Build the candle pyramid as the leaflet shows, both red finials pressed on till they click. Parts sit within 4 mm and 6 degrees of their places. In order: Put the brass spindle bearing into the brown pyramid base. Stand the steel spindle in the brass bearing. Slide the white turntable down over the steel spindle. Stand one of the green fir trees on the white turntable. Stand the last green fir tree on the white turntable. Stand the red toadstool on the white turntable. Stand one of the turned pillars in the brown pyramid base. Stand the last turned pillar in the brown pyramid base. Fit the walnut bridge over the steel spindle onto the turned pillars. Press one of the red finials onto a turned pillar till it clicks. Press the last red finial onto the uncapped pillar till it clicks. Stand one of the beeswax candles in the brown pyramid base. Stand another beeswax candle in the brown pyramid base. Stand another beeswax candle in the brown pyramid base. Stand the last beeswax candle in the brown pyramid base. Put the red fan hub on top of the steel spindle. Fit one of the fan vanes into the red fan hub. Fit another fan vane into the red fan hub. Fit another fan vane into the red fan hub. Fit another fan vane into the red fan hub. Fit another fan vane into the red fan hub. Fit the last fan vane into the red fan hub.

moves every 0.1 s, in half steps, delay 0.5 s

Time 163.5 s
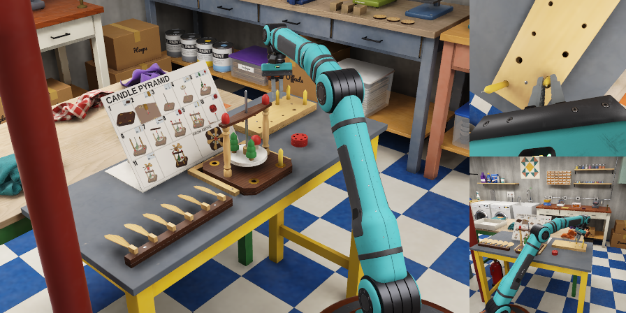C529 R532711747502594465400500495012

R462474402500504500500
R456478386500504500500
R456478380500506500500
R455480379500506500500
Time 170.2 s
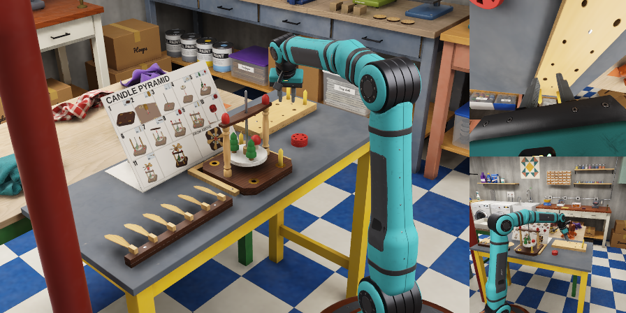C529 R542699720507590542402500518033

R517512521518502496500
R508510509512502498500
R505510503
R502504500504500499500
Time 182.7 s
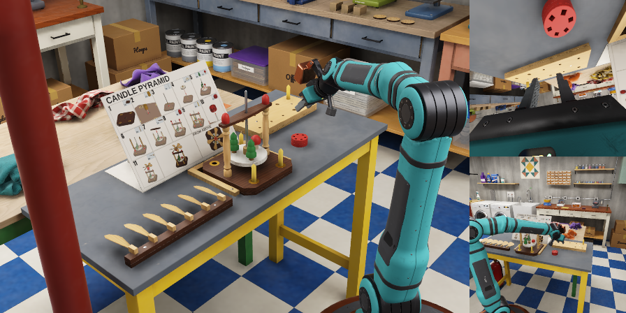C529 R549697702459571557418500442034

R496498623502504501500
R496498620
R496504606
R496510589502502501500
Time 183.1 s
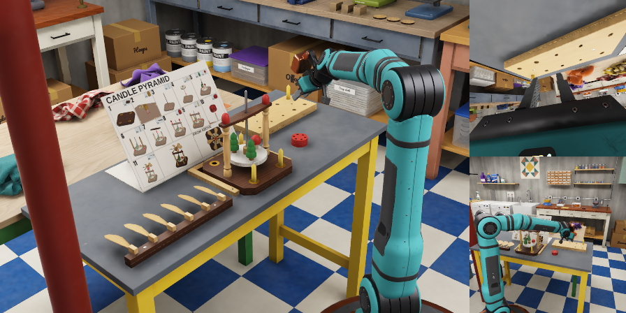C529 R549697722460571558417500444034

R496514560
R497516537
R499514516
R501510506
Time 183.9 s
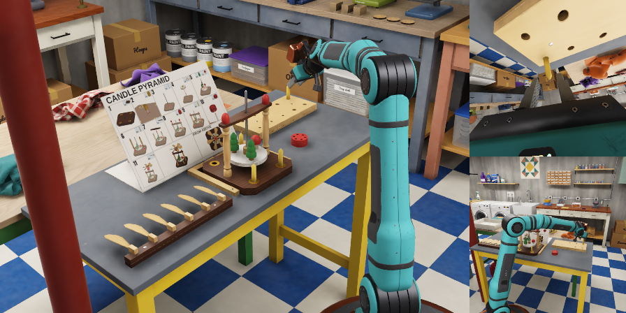C529 R547701754461571559416499445034

hold
hold
hold
R500496496
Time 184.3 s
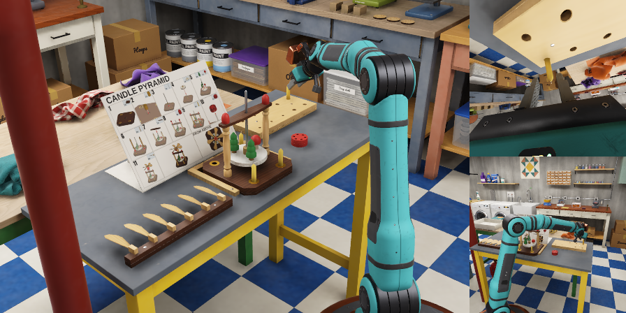C529 R547702754462571560416500446034

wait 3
R491510506
R482522517
R477534525
R478532527
R484524521
R489516517
R494508510
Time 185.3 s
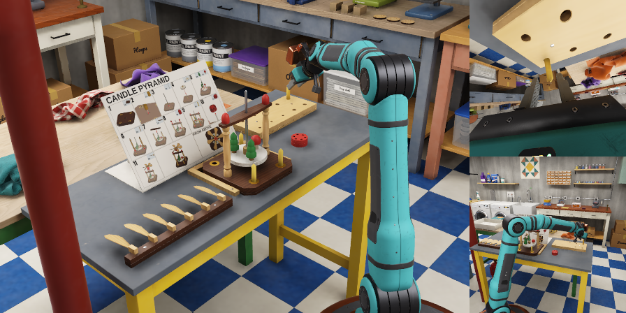C529 R545705756462571559416500446034

R497504505
R497502501
hold
hold
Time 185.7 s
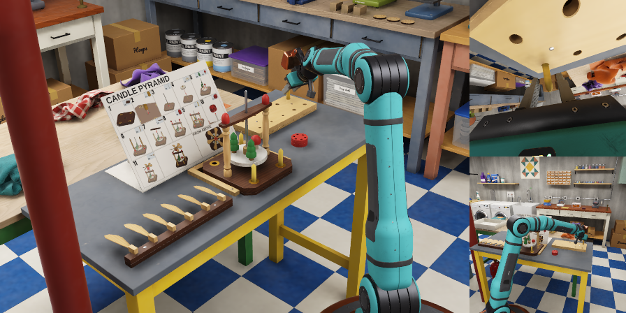C529 R543710760462571559416500446034

R501496498500500500465
hold
hold
R499498497
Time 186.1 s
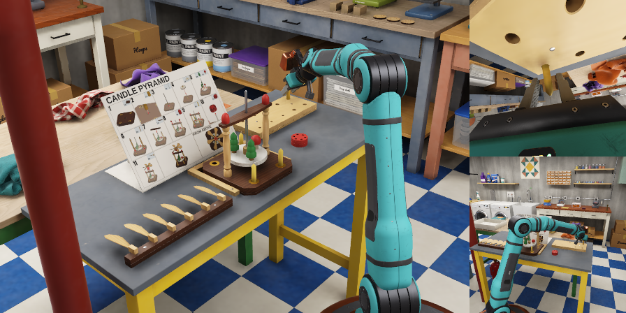C529 R542711761462571559416500446034

hold
hold
R499486497
R501466498
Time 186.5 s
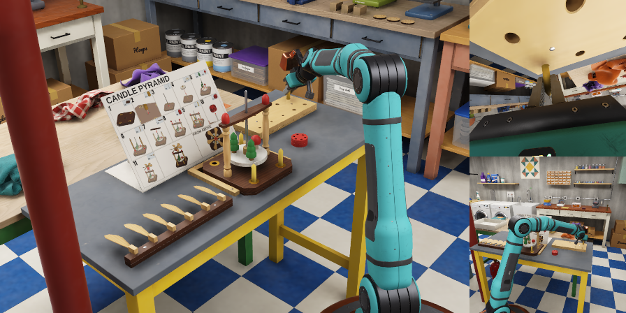C529 R542711761462571559416500446012

R501444498
R502430497
R499432497502500501500
R499442494
R492446483502504501500
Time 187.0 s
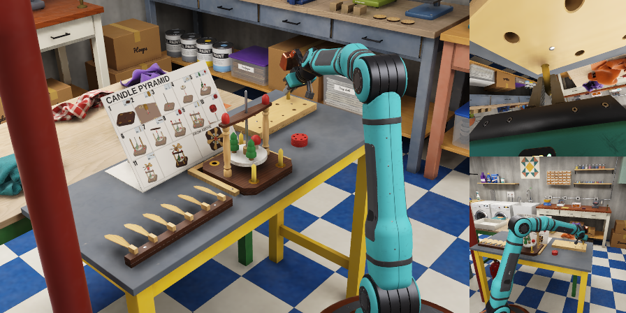C529 R542708761462571559416500446012

R481440462500514500500
R467438437500524500500
R453448411500532500500
R447464396500538500500
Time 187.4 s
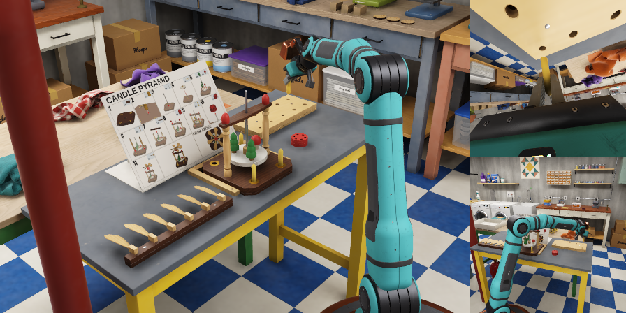C529 R542697761462571560416500446012

R444474389501540498500
R443482389500540500500
R443484389500540500500
R444484389500542500500
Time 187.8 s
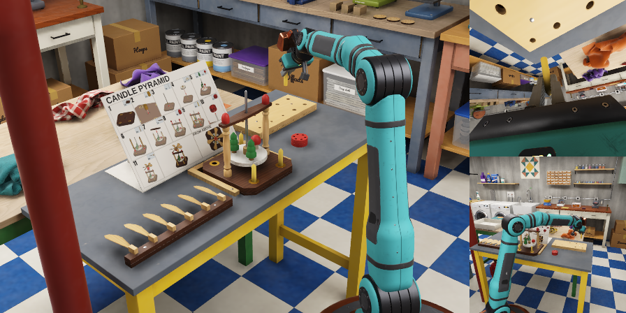C529 R537688752470571564410499457012

R444482388500542500500
R443482386500542500500
R444484387500542500500
R443484387498542500500
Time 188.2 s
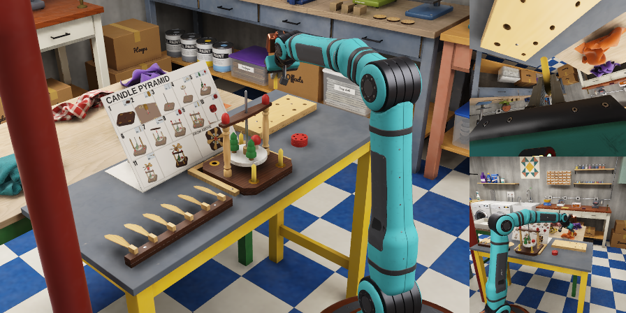C529 R526685732487571570402500481012

R443484386498542500500
R443484385498542500500
R445484385498542500500
R445486385498542501500
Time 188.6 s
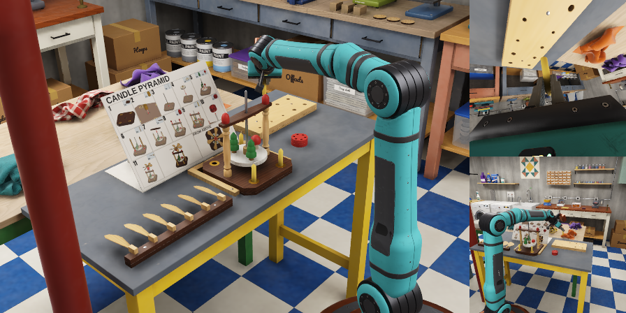C529 R515682708508570571401500511012

R444486384498542501500
R443486383497542499500
R442486381497542499500
R441488381497542499500
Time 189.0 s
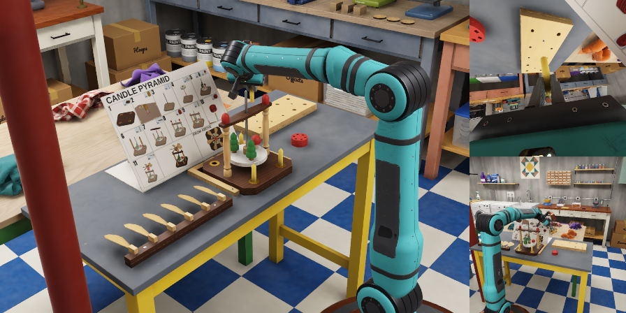C529 R504679688525570567407499537012

R441486383497542499500
R441494383497542500500
R442508385497542500500
R451532399497536500500
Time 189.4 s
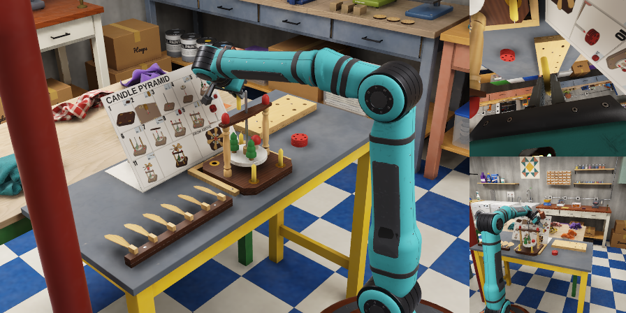C529 R495677669540570559418499557012

R463558423496528499500
R478570453494518501500
R491564479
R500556493
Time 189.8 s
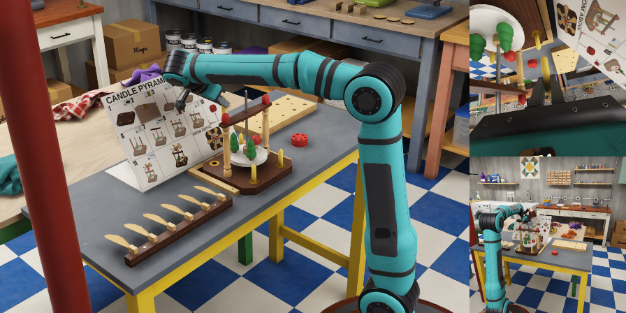C529 R484676648553570548435498576012

R503560499
R503562499
R502552501500500500500
R503536499
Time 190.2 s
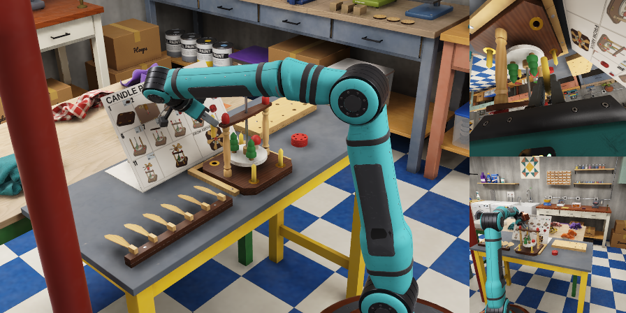C529 R478687637560570539446499584012

R503522499
R503512499
hold
hold
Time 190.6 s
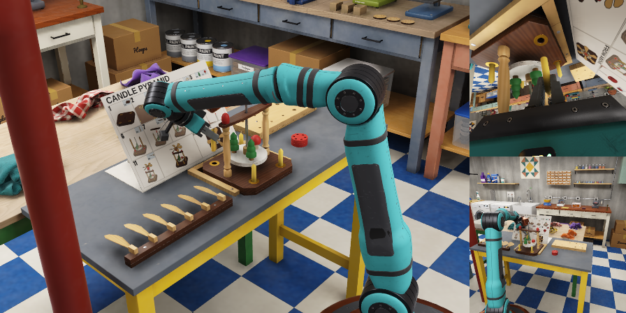C529 R478697637560570539446500584012

hold
hold
hold
hold
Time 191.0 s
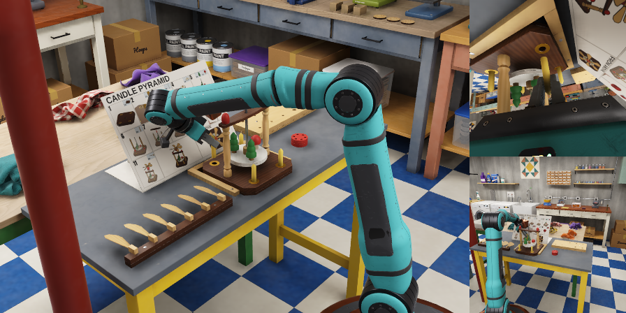C529 R478701637559570539446500584012

R503498502
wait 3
R503512499
R503524499499502502500
R503528499
R503522499
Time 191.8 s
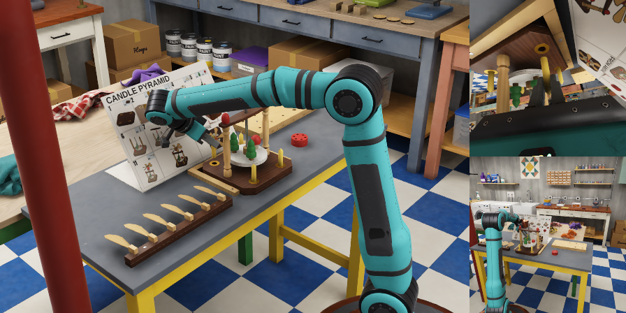C529 R479701637559571539446500584012

R503516499
R503512499
R502506501
R502502501
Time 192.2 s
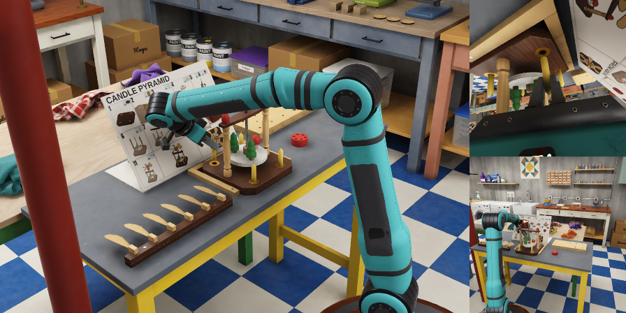C529 R479705637559571538446500584012

hold
hold
R503508499
R503516499
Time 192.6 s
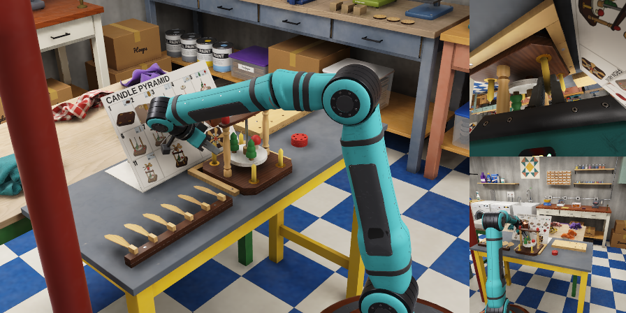C529 R479707637559571538446500584012

R503520499
R503514499
hold
R502502501500500500516
R502500501
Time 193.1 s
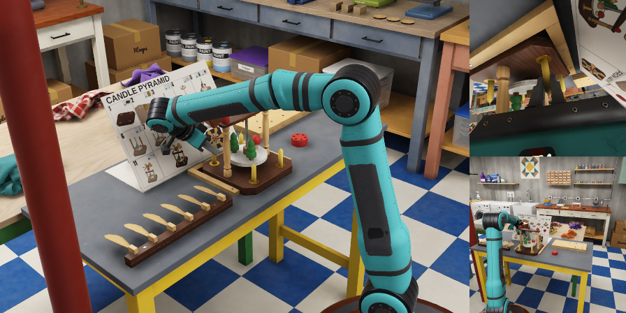C529 R479708637559571538447500584012

hold
hold
hold
hold
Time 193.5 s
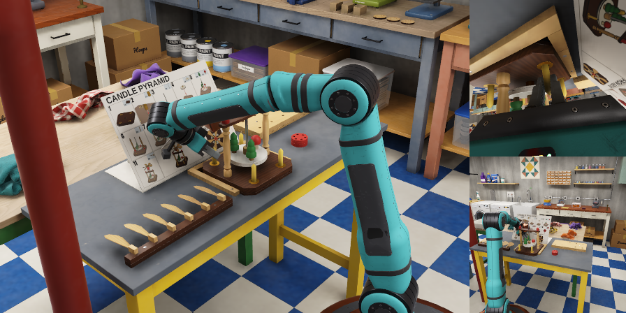C529 R479711637559571538446500584012

R501494498
R489480491
R476462482
R469434478498496503500
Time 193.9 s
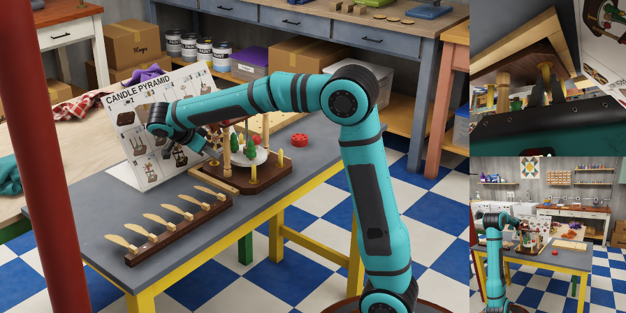C529 R479711637560571538447500585028

R473410483497492505500
R483388489494488510500
R493376496492486512500
R498368499491486513500
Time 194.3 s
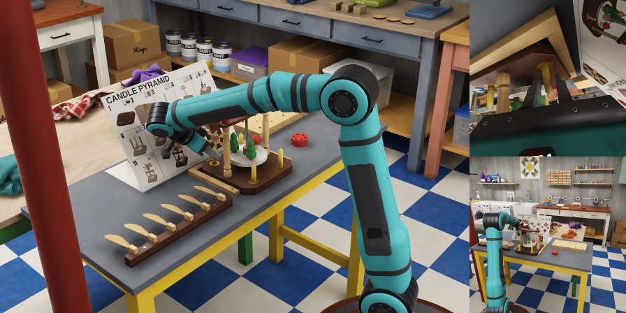C529 R477709637559571538446500584028

R502368501492486511500
R506370505490484513500
R518376512489482514506
R546394529487480515500
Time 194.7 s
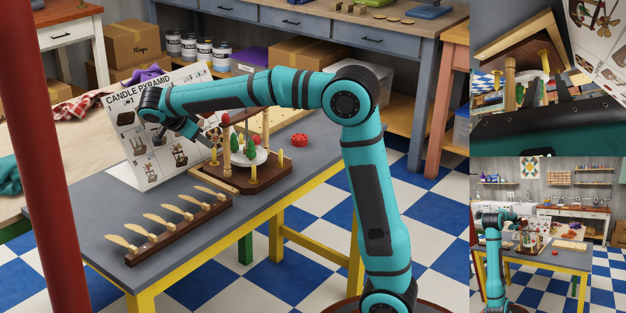C529 R472690634553575539441500581028

R572422546487480515507
R596458559488480513500
R605486565489482511506
R610502567490484509500
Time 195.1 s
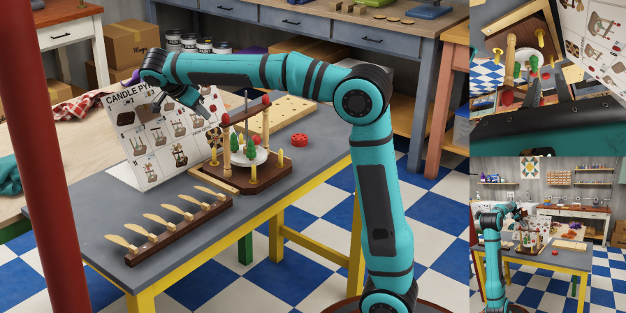C529 R472669634545581539434500576030

R611506567489484509507
R612508566489484509500
R612508565489484509507
R610508565489486508500
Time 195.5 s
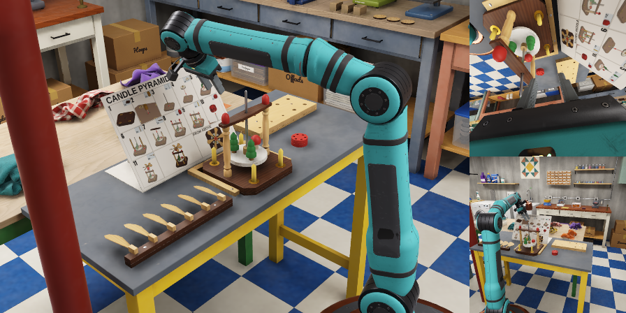C529 R485657642532587536425500567048

R612508566489486508506
R612510567488486508500
R613512566488484508507
R611516564486484508500
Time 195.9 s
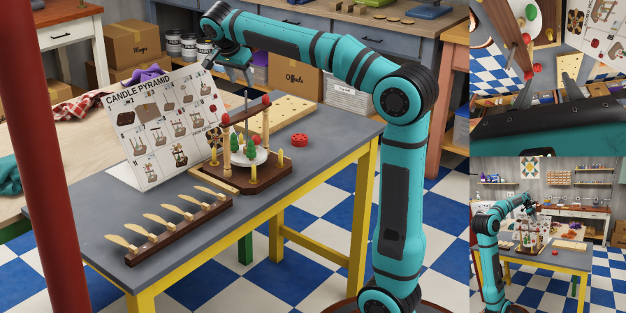C529 R505658655523592532419500559061

R605528560486482508503
R591558551483482507500
R571588539483480506500
R542612520483482506500
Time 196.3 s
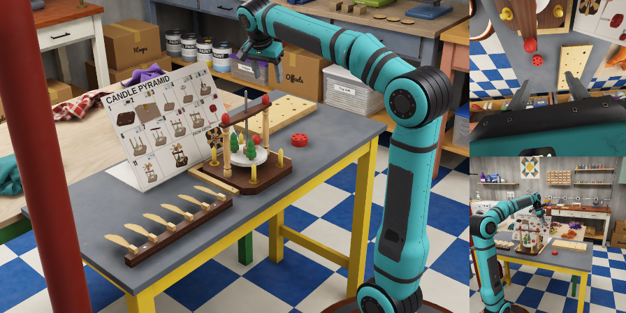C529 R526660667515595526414500551074

R520622507485484506500
R506628498487484505500
R501628496487484505500
R498618494489486504500
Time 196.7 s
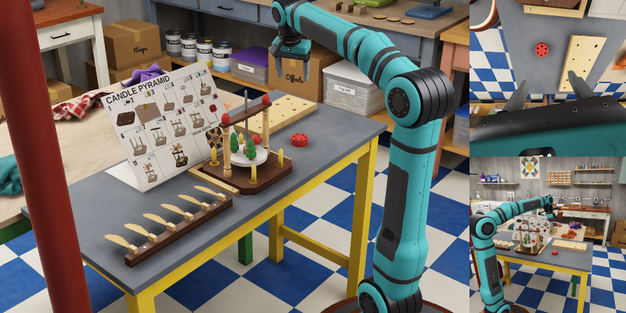C529 R544668678507598518408500540077

R498602494488488503500
R500576494492492502500
R501552496494494501500
R501528496496496501500
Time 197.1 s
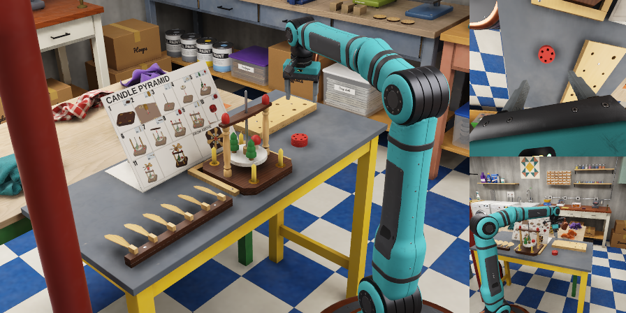C529 R548691680502600508405500530077

R499516496
hold
R500502498
hold
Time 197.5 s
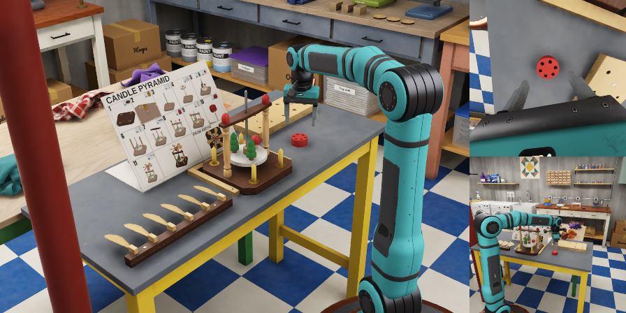C529 R547709679500600501403500523077

hold
hold
hold
R499496494
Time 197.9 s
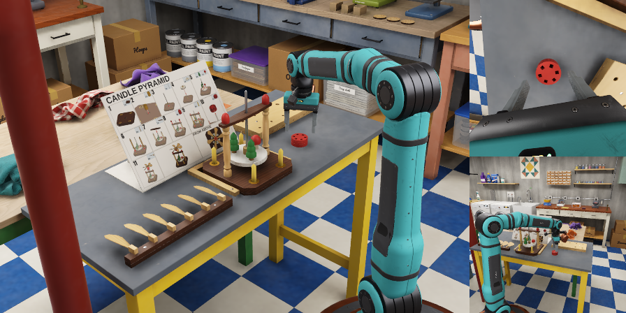C529 R547712679500600500402500522077

hold
hold
R500498498
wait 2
R500518498
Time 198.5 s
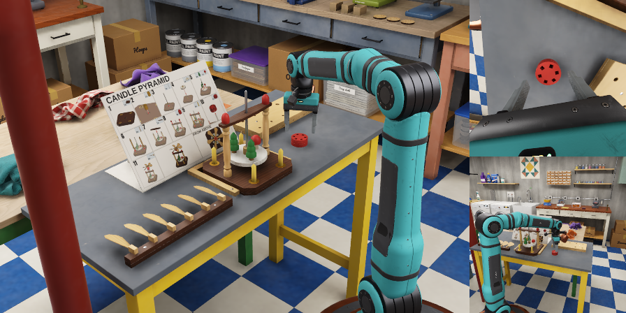C529 R547712679500600500402500522077

R500538498
R500548498
R500540498
R500526498
R500516498
R500508498
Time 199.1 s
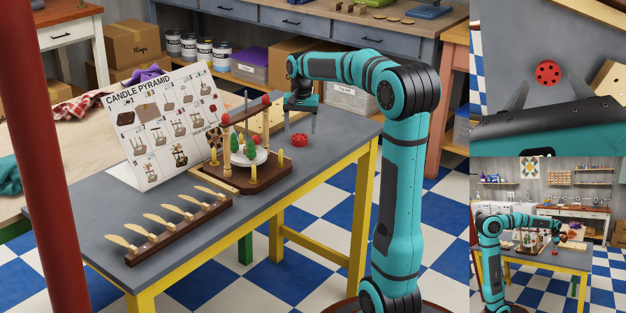C529 R547717679500600500402500522077

hold
hold
R502496498500500500460
R502496498500500500460
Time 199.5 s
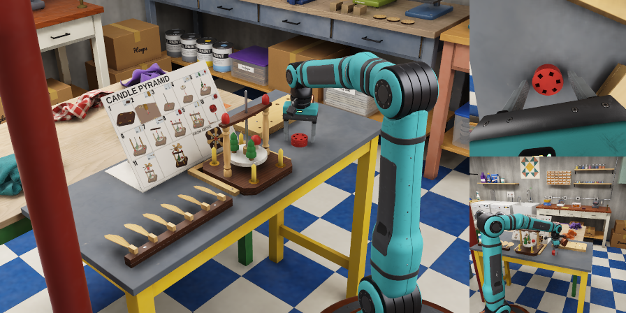C529 R547722679500600500402500522077

R502496498500500500460
R500498498500500500460
R500494498502500500490
R500476498502500500490
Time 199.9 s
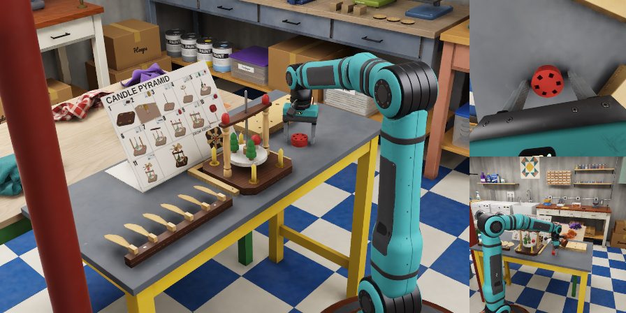C529 R547722679500600500402500522067

R500450498500500500490
R502418498
R502396498
R501378496500498500500
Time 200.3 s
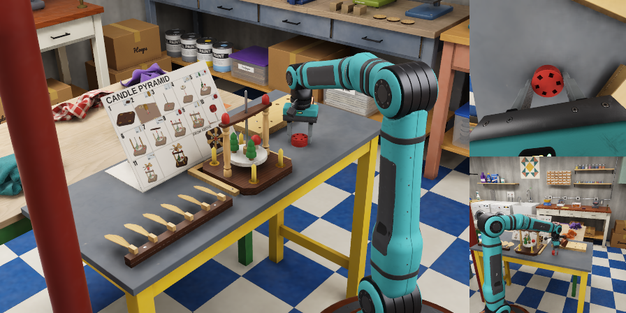C529 R547722679500600500402500522055

R497372495
R492372490
R484376481
R471382467
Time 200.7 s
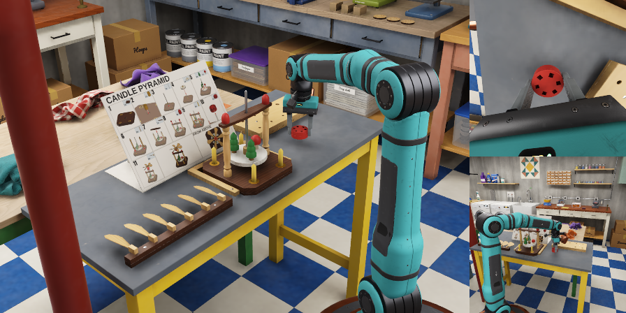C529 R547707679500600500402500522055

R457390454
R444402440500498500500
R436412432
R432418428
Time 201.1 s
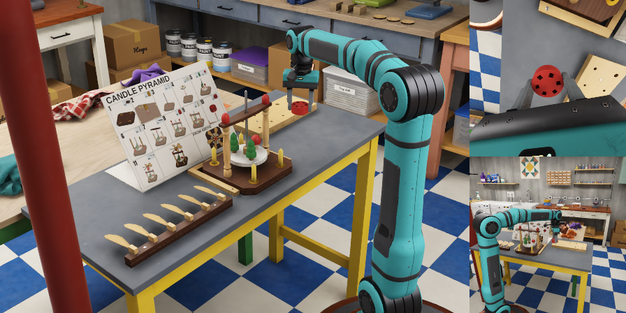C529 R546687678500600500402500521055

R430420427
R430422427
R429422425498498500500
R429422425
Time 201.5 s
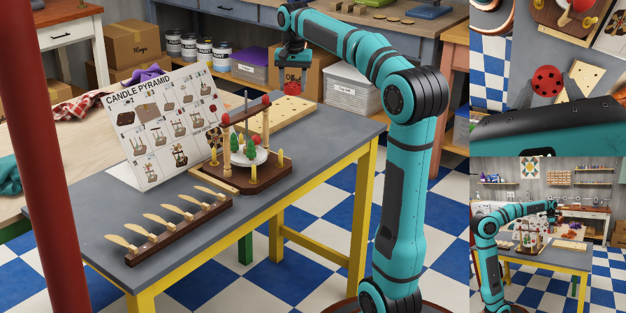C529 R535667666500600501402500520055

R430422426
R430422426
R430426426
R436438431
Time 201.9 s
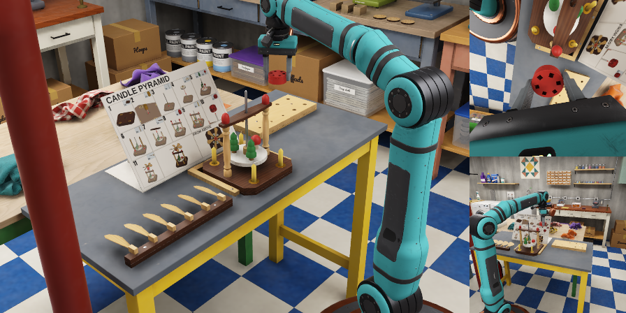C529 R522652653500600500402500519055

R444456442
R464486462
R482512481500498500500
R497530494
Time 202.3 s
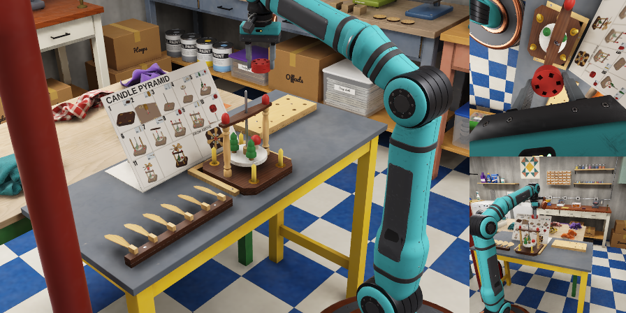C529 R509638640500600500402500519055

R500532498
R502524498
R502516500
R502506500
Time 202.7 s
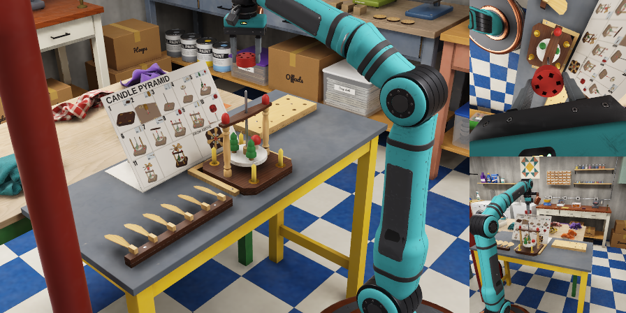C529 R503636634501600500402500519055

hold
hold
R502498498
hold
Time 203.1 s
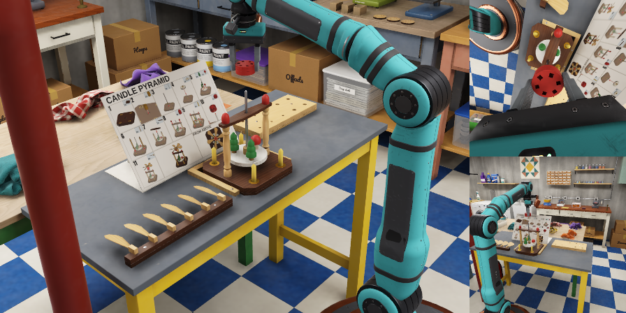C529 R503641634501600500402501518055

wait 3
R502498500
hold
hold
R502518500
R502538500498502502500
R502556500
R502556498
R502544498
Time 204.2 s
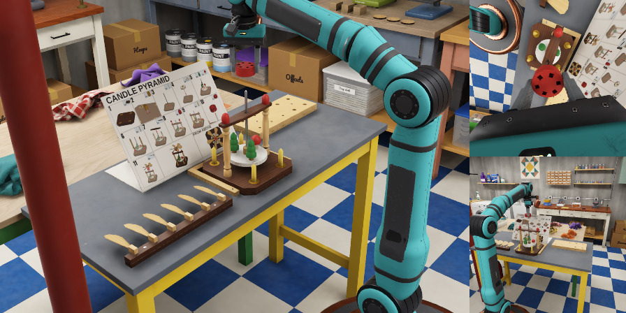C529 R503642634501600500402500518055

R502532498
R502524500
R502522500
R502524500
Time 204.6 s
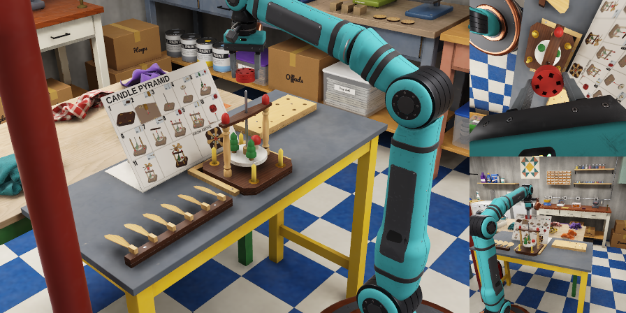C529 R503649634500600499402500519055

R502524498
R502516498
hold
hold
